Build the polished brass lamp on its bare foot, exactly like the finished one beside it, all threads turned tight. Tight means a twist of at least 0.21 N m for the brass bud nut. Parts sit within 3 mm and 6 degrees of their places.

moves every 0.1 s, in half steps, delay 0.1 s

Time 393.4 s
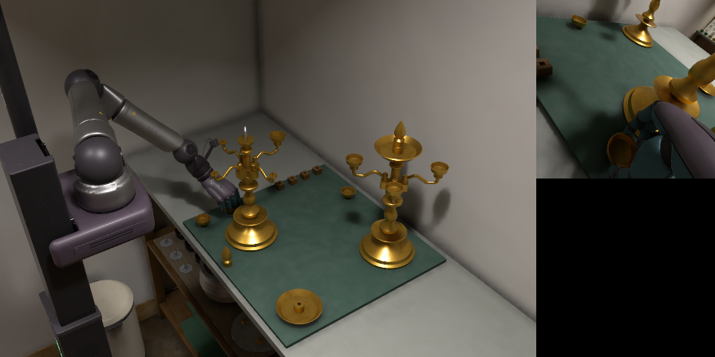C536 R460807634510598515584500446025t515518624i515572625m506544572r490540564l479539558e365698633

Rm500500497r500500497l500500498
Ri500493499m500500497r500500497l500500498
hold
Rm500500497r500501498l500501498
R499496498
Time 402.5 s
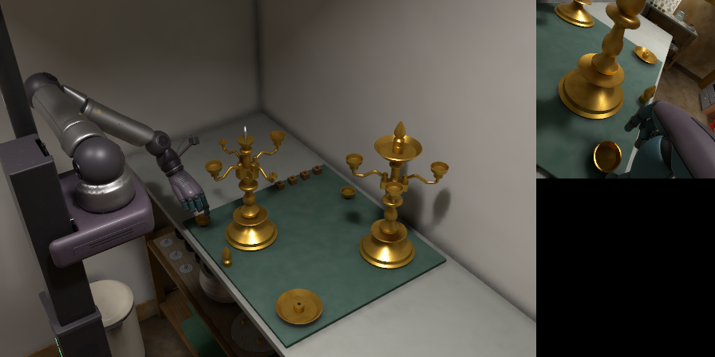C536 R439796617514599510560499420041t515508624i515585626m506544574r490540566l479539559e342693620

hold
hold
hold
R502514499
R504528501503500501500
R507542502
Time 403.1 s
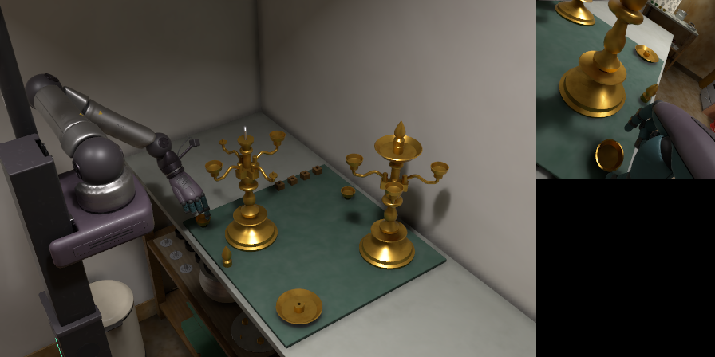C536 R439797617514599510560500420041t515508624i515585626m506544574r490540566l479539559e343695621

R508544504
R505540502
R504532501
R502520499
R502510499
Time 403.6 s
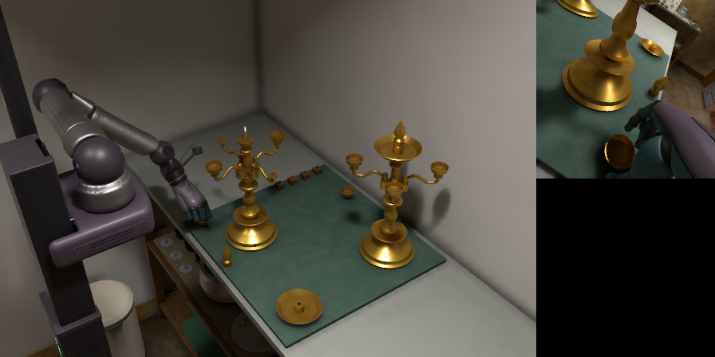C536 R440805618513598511560501420041t515508624i515585626m506544574r490540566l479539559e345700623

hold
hold
hold
Rt500505500i500496500
hold
Ri500496500
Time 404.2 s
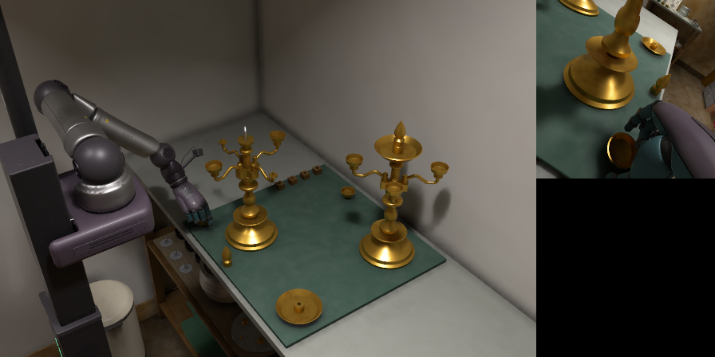C536 R440807618513598511560501420040t515509624i515584626m506544574r490540566l479539559e346701624

Rt500504500i500495500
Ri500495500
Rt500503500i500495500
Rt500504500i500495500
Rt500504500i500494500
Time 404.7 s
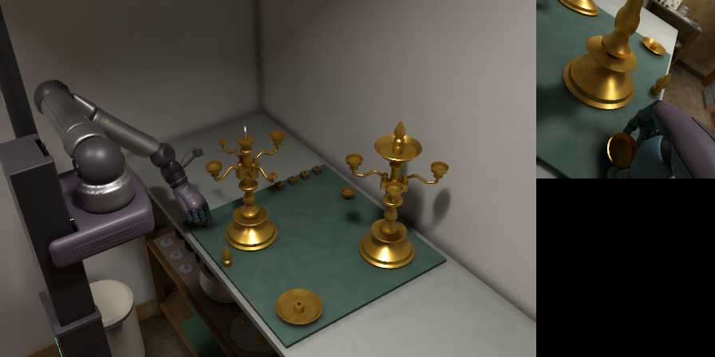C536 R440807618513598511560501420029t515515624i515576626m506544574r490540566l479539559e346701624

Rt500504500i500494500
Rt500502500i500497500
Rt500506499i500493498m500500498r500500498l500500498
Rt501507499m500500497r500500497l501500497
Rt501509499i501491499m500500497
Ri501492499m500500497r500500497l501501498
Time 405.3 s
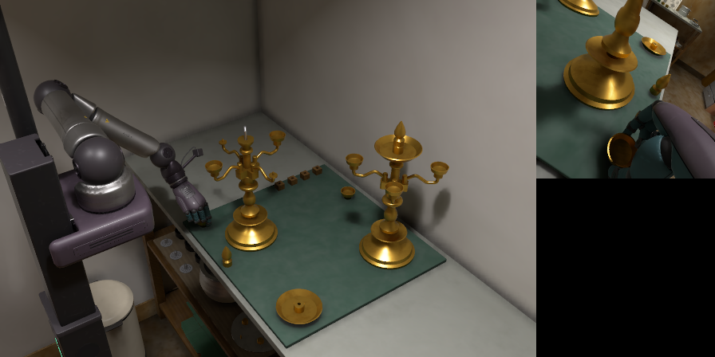C536 R440807618513598511560501420026t515517624i515572625m506544572r490540564l479539558e346701624

Rt500509499m500500497r500500497l500500498
Rm500500497l500500498
Rt500508499m500500497r500500497l500500498
hold
Rm500500497r499501498l500501498
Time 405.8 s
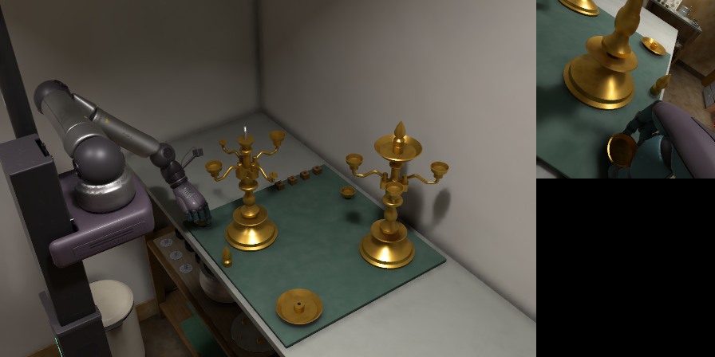C536 R440807618513598511560501420026t515517624i515572626m506544567r491540560l479540554e346701624

hold
hold
Rm500501499r500501499l500501499
R499498498
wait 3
R501494497
R501488497
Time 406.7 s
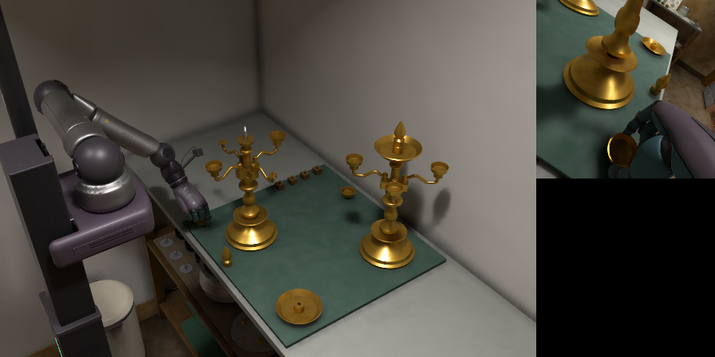C536 R440807618513598511560501420026t515517624i515572626m506545564r490542558l478541552e346701624

R500474500
R501456502500498500500
R500434517500494500500
R500412536500490500500e475448477
R501396563500482500500
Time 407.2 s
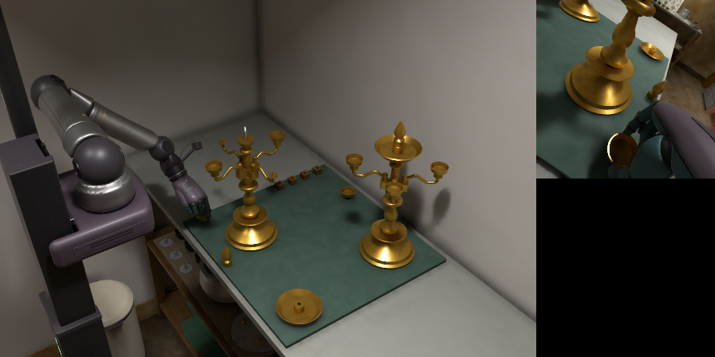C536 R440799620513598511562501421026t515517624i515572626m506545564r490542558l478541552e345696623

R502384584500476500500
R507376597500470500500
R511370598500466500500
R523362587500460500500
R534354571501454497500
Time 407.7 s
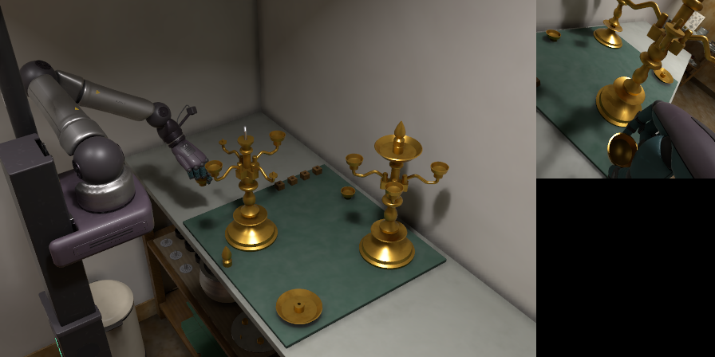C536 R441776637511599513575501434026t515517624i515572626m506545564r490542558l478541552e342683618

R549348548501448497500e527392467
R560346525502444499500e540376458
R570348499500440500500
R573352474502436499500
R572366445501436497500
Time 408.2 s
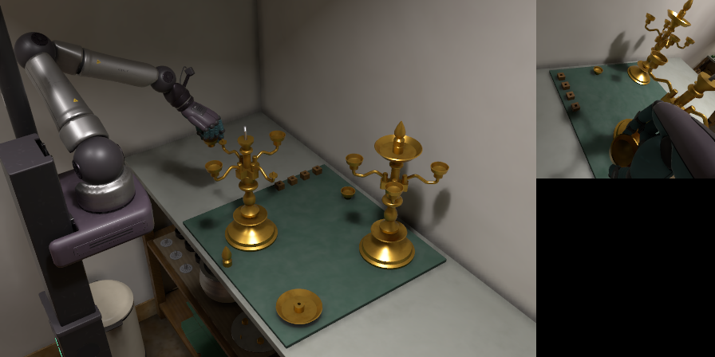C536 R451747645505599516594501465025t515518624i515571625m506545564r490542558l478541552e348661611

R566382423501438497500
R556408412499446498500
R544434414499454498500
R528466430500464500500
R513494448500474500500
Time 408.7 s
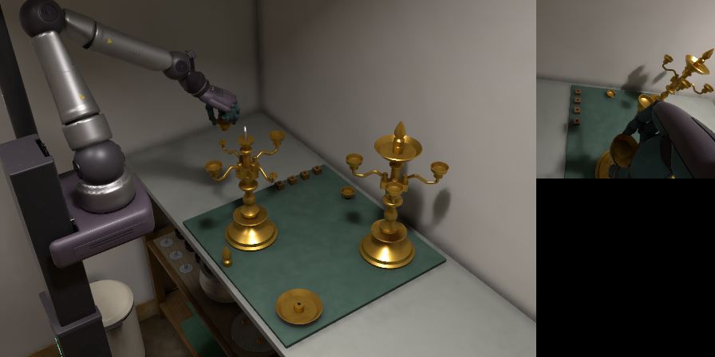C536 R463726631499598518600500503025t515518624i515571625m506545564r490542558l478541552e366631588

R502518470500484500500
R495530485
R494526494
R495514498500498500500
hold
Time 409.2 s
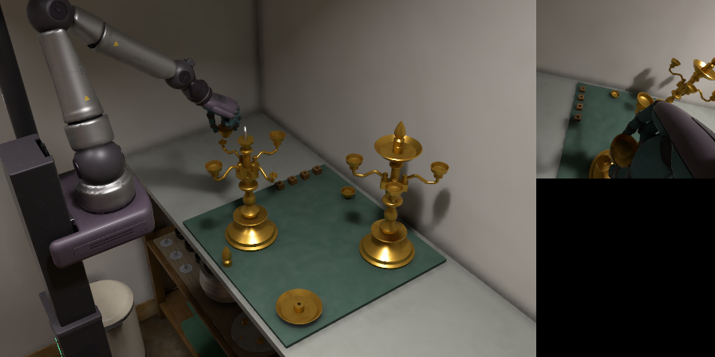C536 R463730626497598517599500512025t515518624i515571625m506545564r490542558l478541552e375625580

hold
hold
R494502502495500498500
R488502508489500493500
R482504515484500491500
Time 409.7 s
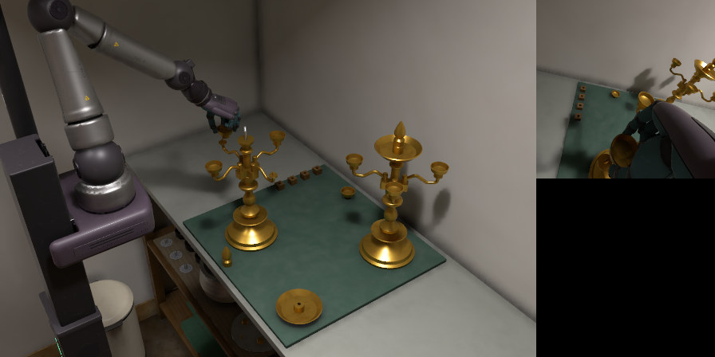C536 R462730627498599516599500513025t515518624i515571625m506545564r490542558l478541552e375625581

R480504516483500489500
R483508512486500490500
R489512506489500493500
hold
hold
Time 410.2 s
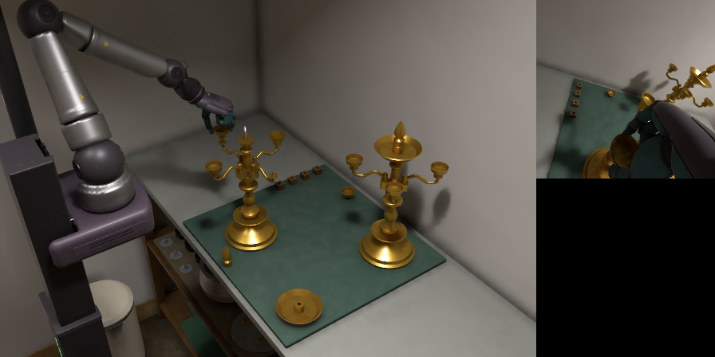C536 R459732629504600506599495513025t515518624i515571625m506545564r490542558l478541552e364632590

hold
hold
R499502498
R499506498t500508499
R499508498
R501508496
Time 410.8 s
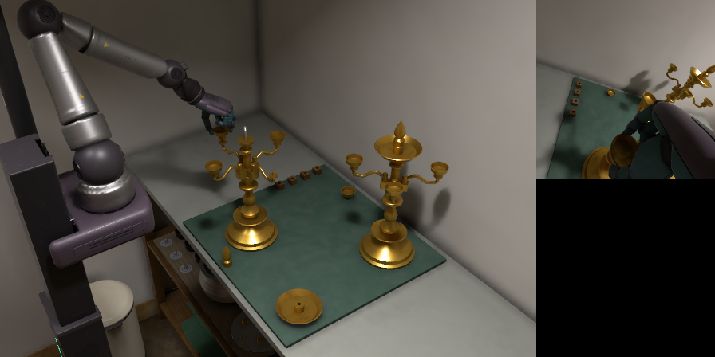C536 R459733629504600505599495513024t515518624i515571625m506545564r490542558l478541552e364633590

R501506496
hold
hold
hold
hold
R499502498
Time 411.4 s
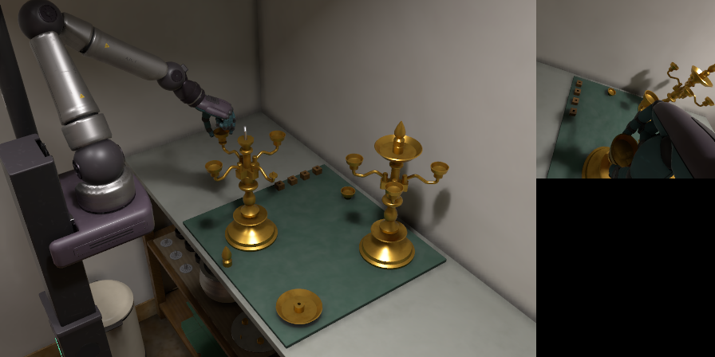C536 R459734629504600505599495513024t515519624i515571625m506545564r490542558l478541552e364633591

R499504498
R499506498
R501508497
hold
hold
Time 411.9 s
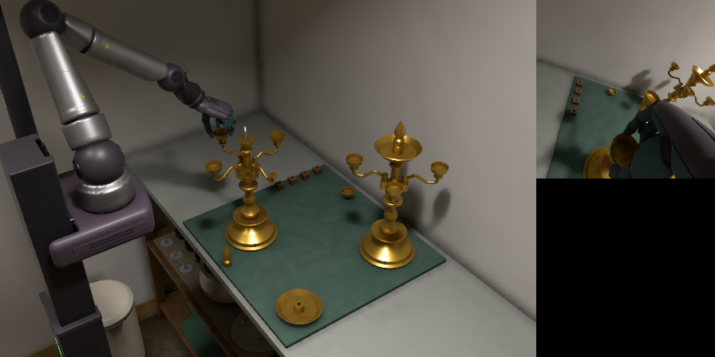C536 R459735629504600505599495513024t514519624i515571625m506545564r490542558l478541552e364633592

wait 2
Rt501506499i501495499
Rt500502500i500498500
Rt500499500i500501500
Rt500497500i500503500
Rt500495500i500505500
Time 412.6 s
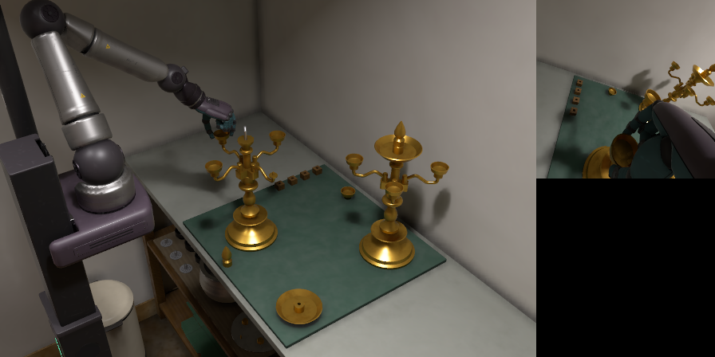C536 R459736629504600505599495513026t515518624i515572626m506545564r490542558l478541552e365633592

Rt500494500i500508500m500499504r500500502l500500502
Rt501497500i500506500m500500506l500500503
Ri500503500m500500506r500499506l500499504
Rt500501500m500500506
Rr500499505l501498504
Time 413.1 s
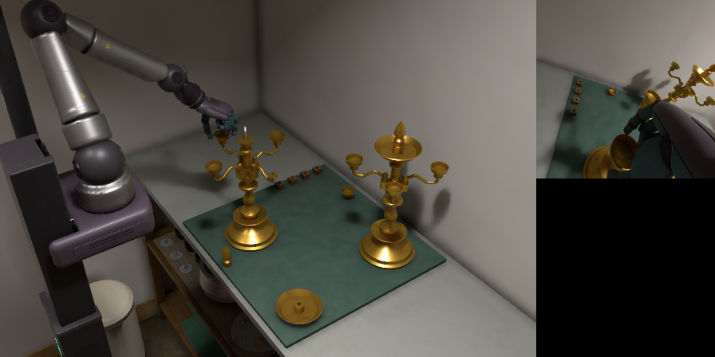C536 R459736629504600505599495513035t515512624i515580626m506544570r490541561l478541555e365633592

R499496496r500500502
R499486496m500500501r500500502l501499503
R498470494
R498452494
R498438494
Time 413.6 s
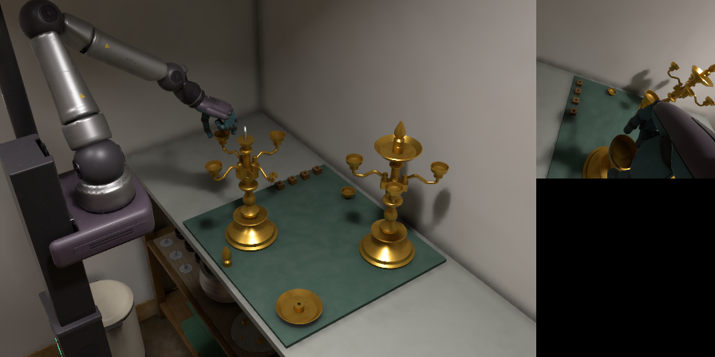C536 R459734629504600505599495513034t515513624i515580626m506544574r490541566l479539559e364633591

R498440494
R498450494
R498468494
hold
hold
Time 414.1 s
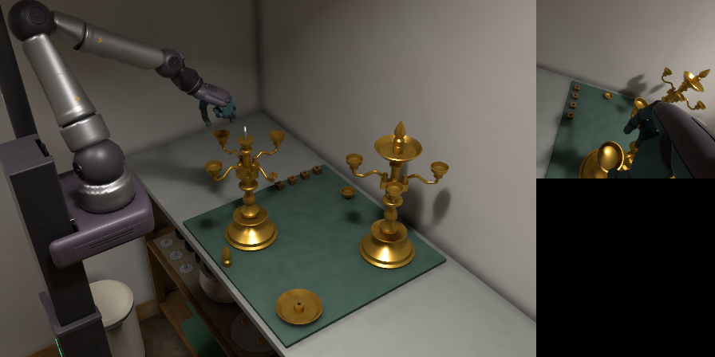C536 R459724629504600506599495513034t515513624i515580626m506544574r490541566l479539560e361631584

hold
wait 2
R498500501 B500499500
R497500503 B500497500
R494500506 B500495500
R493498509 B500493500
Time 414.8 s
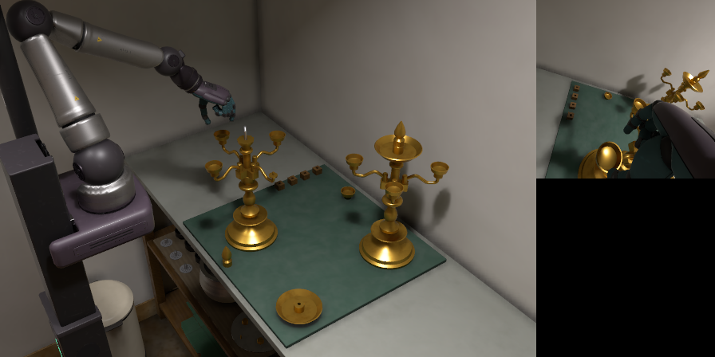C536 R459723629504600505599495513034t515513624i515580626m506544574r490541566l479539560e361631584

R488498515 B500491500
R486500520 B500489500
R485500522 B500487500
R483500525 B501486500
R482498528 B501485500
